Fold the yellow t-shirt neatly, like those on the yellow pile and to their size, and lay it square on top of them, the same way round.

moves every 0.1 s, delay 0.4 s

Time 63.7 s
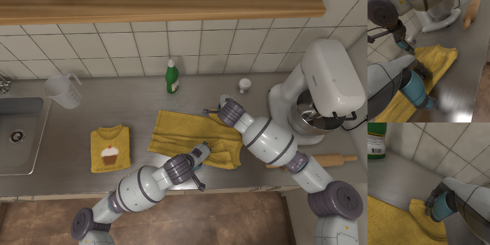C566 R550731364500600499525501597000t522552651i529570654m506565652e628683257 L520731302500600501443501418072t521488653i530395655m506396655e412728235

R501500505 L498502498
R502500504 L498502498
R502500504 L498501498m500501500
L499501498
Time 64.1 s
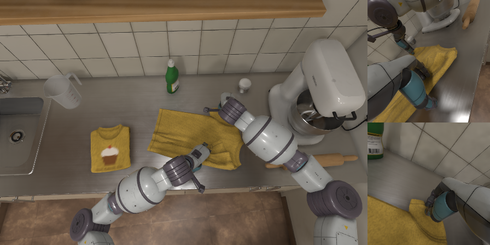C566 R551731365500600499526501597000t522552651i529570654m506565652e627682257 L520731300500600501443501418071t521488653i530396655m506396655e412728235

Li500502500
hold
hold
hold
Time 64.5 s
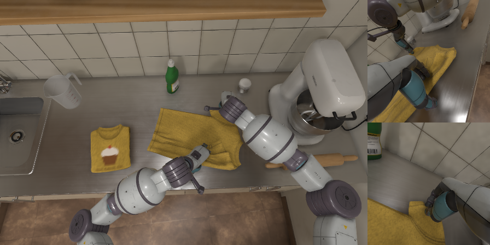C566 R551731367500600499525501597000t522552651i529570654m506565652e626682258 L519731300500600501443501418071t521488653i530396655m506396655e411728234

hold
R500501501
Lm500502500
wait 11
Lm499501500
hold
hold
hold
Lm500501500
hold
Lm501501500
hold
hold
hold
hold
hold
hold
hold
hold
Lm500500499
hold
hold
hold
Lm500500501
hold
Lm500501501
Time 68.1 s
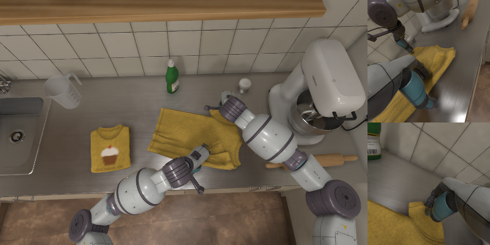C566 R551731367500600499525501597000t522552651i529570654m506565652e626682258 L519731299500600501443501418071t521488653i530397655m506396655e411728234

Li500501500
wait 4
R500500500 L500498500t500499500i500502500m500501500
L500495500t500496500i500505500m500505500
R500499499 L500488501t500492500i500508500m500508500
L499482503500499500500t500490500i500510500m500510500
R500499499 L496480508500497500500t500489500i500510500m500511500
L492482514499495501500t500490500i500505500m500505500
L487484523499495501500t500497500i500505500m500505500
R499500500 L483486529500495500500t500497500
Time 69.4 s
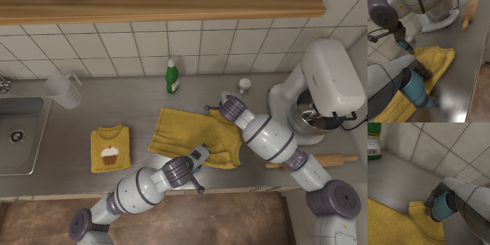C566 R551731367500600499525501597000t522552651i529570654m506565652e626682258 L519728299500600500443500418063t521484653i530401655m506401655e412727236

L480489533500494500500
L480492534501494500500t501491498i500506499m500504499
L481495532501495500500t500499500i500501500m500501500
L481499529500495500500i500499500
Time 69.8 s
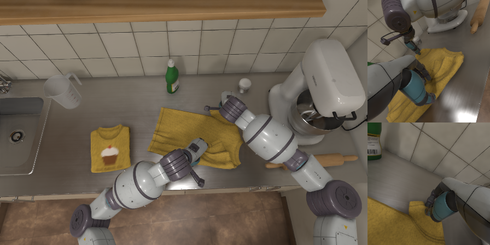C566 R551730367500600499525501597000t522552651i529570654m506565652e626682258 L515719307499600499448499414041t521473653i530412655m506411655e413722240

L480500529500495500500
L480501530501495500500m500499500
L479501530501495501500
L479502530501495501500
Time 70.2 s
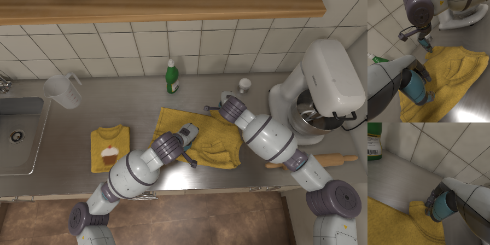C566 R551730367500600499525501597000t522552651i529570654m506565652e626682258 L506716321500600499456499410034t522469653i530415654m506414654e413719242

L479502530501495500500
L479502530501495500500
L480502529501495500500
L481504528501495500500e501494504
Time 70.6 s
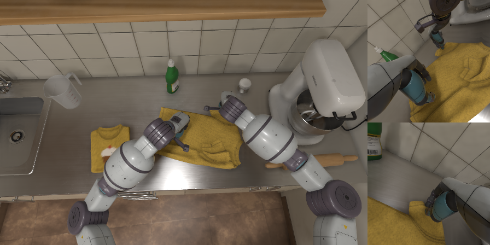C566 R551730367500600499525501597000t522552651i529570654m506565652e626682258 L496717334500600499463499407037t521471653i530413654m506413655e413717243

L482505527501495501500
L484504526501495501500
L487505524501495500500
L489508521501495500500
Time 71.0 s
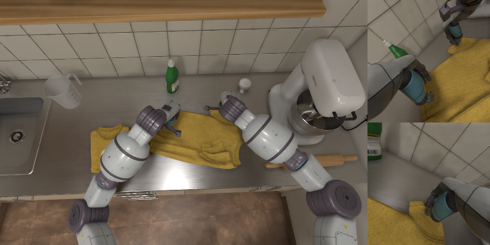C566 R551730367500600499525501597000t522552651i529570654m506565652e626682258 L487718347500600499470499405037t521471653i530413654m506413655e414715245

L491513517
L494517512501498500500
L497514507
L499508504
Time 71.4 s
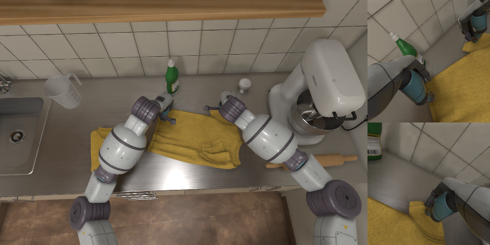C566 R551730367500600499525501597000t522552651i529570654m506565652e626682258 L480720358500600499477499403037t521471653i530413654m506413655e416713248

L500504502
hold
hold
hold
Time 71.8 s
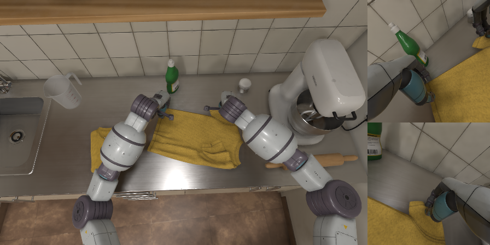C566 R551730367500600499525501597000t522552651i529570654m506565652e626682258 L478726363500600499480500402037t521471653i530413654m506413655e417715248

L500502501
L501505502
L502507502
L503507503500499500500
L502506503
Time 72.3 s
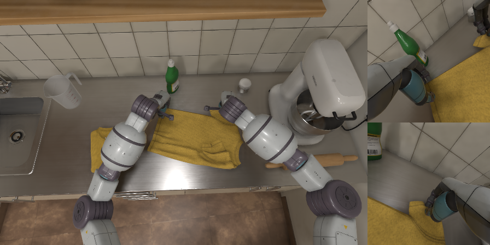C566 R551730367500600499525501597000t522552651i529570654m506565652e626682258 L478726363500600500480500402037t521471653i530413654m506413655e417715248

L501505502
L500503501
hold
hold
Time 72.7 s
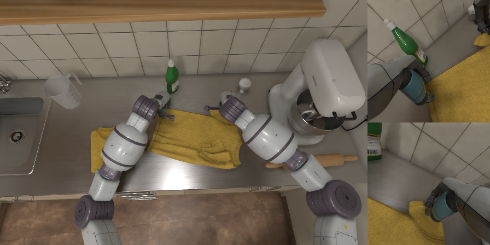C566 R551730367500600499525501597000t522552651i529570654m506565652e626682258 L479729365500600500480500402037t521471653i530413654m506413654e419717248

hold
L500501500
L500502500
L500503500
L500504500
L500504500
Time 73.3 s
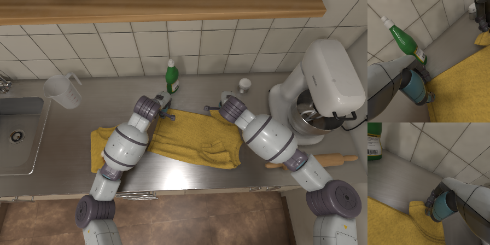C566 R551730367500600499525501597000t522552651i529570654m506565652e626682258 L479731365500600500480500402037t521471653i530413654m506413654e419717248

R500500500
hold
L500505500
hold
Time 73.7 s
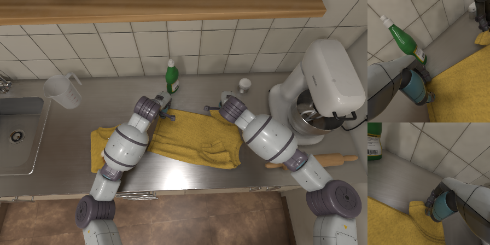C566 R551730367500600499525501597000t522552651i529570654m506565652e626682258 L479731365500600500480500402037t521471653i530413654m506413654e419717248

L500504500
hold
Rt503523490
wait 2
Lt500496500i500503500m500503500
Lt500495500i500504500m500505500
Lt500494500i500504500
Lt500495500i500504500m500505500
L500504501t500495500i500504500m500505500
Lt500495500i500504500
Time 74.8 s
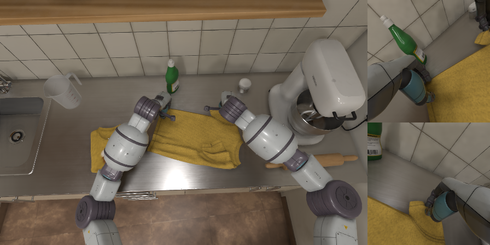C566 R551730367500600499525501597000t522552651i529570654m506565652e626682258 L479731365500600500480500402035t521470653i530415654m506415654e419717248

Lt501495500i500504500m500505500
Lt501495500i500504500m500504500
Lt501494500i500504500m500505500
Lt500494500i500505500m500505500
